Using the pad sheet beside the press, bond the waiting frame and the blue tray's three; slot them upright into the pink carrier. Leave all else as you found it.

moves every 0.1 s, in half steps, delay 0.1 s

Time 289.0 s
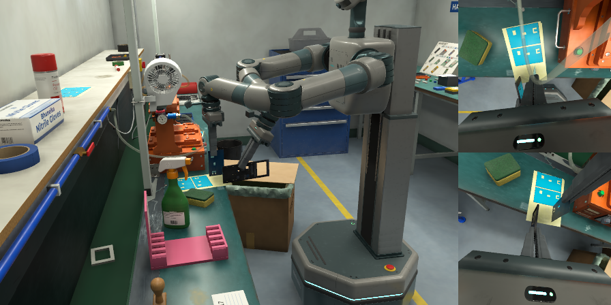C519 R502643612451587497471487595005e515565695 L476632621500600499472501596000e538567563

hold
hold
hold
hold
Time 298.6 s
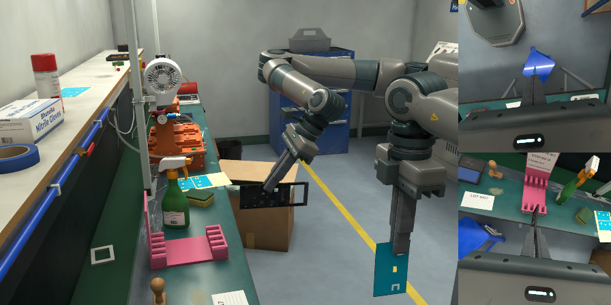C519 R517614499445584503486487598005e531545577 L566601402501600500515500401000e617556338

R486500495
R465502490
R437506482500498500500
R414510476500496500500
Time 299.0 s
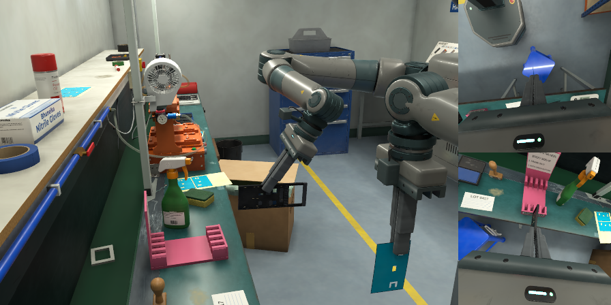C519 R515614498445584503486487598005e531545577 L566601401500600500515500401000e618556338

R396510469e497510486
R383512466498494502500e497510480
R379510464498494502500
R377510464
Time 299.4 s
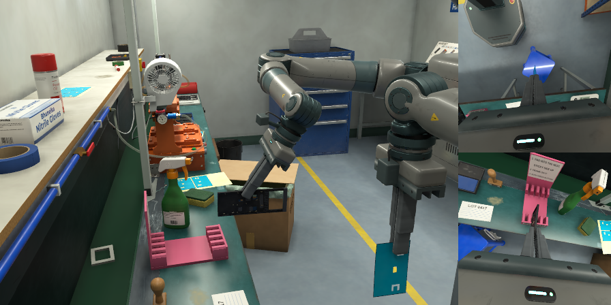C519 R500616493446584502484487598005e531547575 L566601401501600500515500401000e618556338

R381510466500496502500
R388510468500496502500
R408508472500496502500e495514462
R430504479e496512466
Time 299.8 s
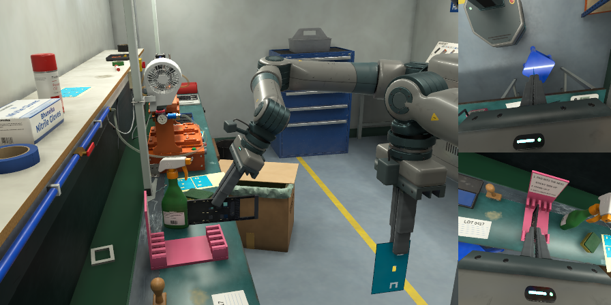C519 R481619487446584501482487597005e530549570 L566601401500600500515500401000e618556338

R459502489e499504482
R480500495498498502500
R494500500
hold
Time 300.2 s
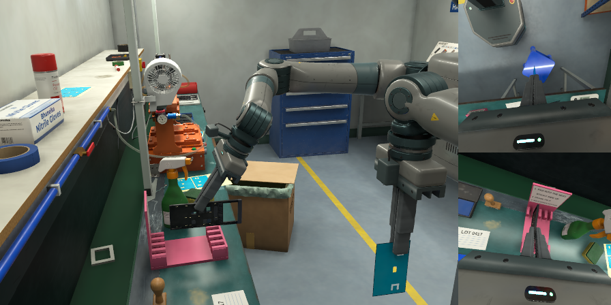C519 R472620484445584500480487597005e529550566 L566601401501600500515500401000e618556338

hold
hold
R486500499
R470506496498502500500
